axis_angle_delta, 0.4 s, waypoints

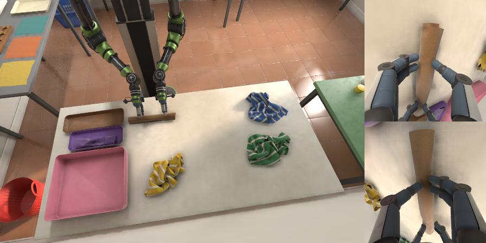R 450 -52 40, 43 0 -90, -90 0 -43, 13, tips 0 -14 143, 12 16 145, -12 15 145. L 449 110 40, 43 1 -90, 90 1 43, 26, tips 0 22 145, 12 -21 147, -12 -21 147. Base. Camera 1035 165 1057, -44 5 -90, 13 99 -1

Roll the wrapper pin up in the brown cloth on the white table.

right position: 0.2 0.0 -0.6; rotation: -0.02 -1.00 -0.03 3.5; gripper: 2.5; thumb: 0.0 -0.7 0.3; index: 0.0 0.5 0.2; middle: 0.0 0.6 0.2
left position: 0.2 0.0 -0.6; rotation: -0.09 -1.00 0.00 3.5; gripper: 2.6; thumb: 0.0 0.0 0.0; index: 0.0 0.0 0.0; middle: 0.0 0.0 0.0
base: 0.0 0.0 0.0
